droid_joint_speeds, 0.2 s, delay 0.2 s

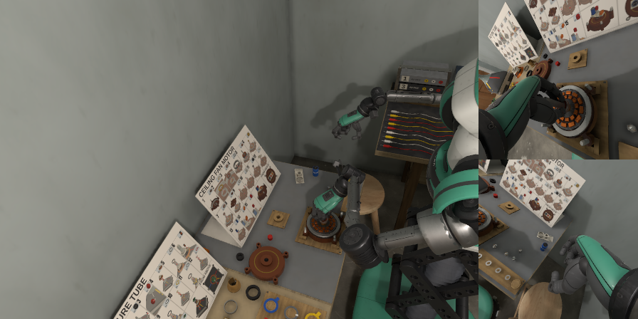R joints -20 54 13 121 59 -59 10, 395 -321 188, -3 17 -99, 98 17 0, 24, tips 16 20 107, 16 74 108, 6 44 74, -10 40 66, -22 39 60. L joints 54 14 -91 92 22 -102 113, 408 11 85, -5 6 -100, -81 -58 0, 11, tips 14 -33 124, 24 -59 126, 7 -60 125, -10 -40 66, -21 -39 60. Torso joints 358. Base. Camera 238 836 1235, 37 -62 -70, -91 -39 -13

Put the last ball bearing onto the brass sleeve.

[-0.01, 0.00, 0.01, 0.01, 0.00, 0.00, 0.00, 0.75, 0.000, 0.000, 0.000, 0.000, 0.000, 0.000, 0.000, 0.000, 0.000, 0.000, 0.000, 0.000, 0.000, 0.000, 0.000, 0.00, 0.00, 0.00, 0.01, 0.00, 0.00, 0.00, 0.91, 0.005, -0.001, 0.001, 0.000, 0.000, 0.000, 0.000, 0.000, 0.000, 0.000, 0.000, 0.000, 0.000, 0.000, 0.000, 0.000, 0.000, 0.000, 0.00]
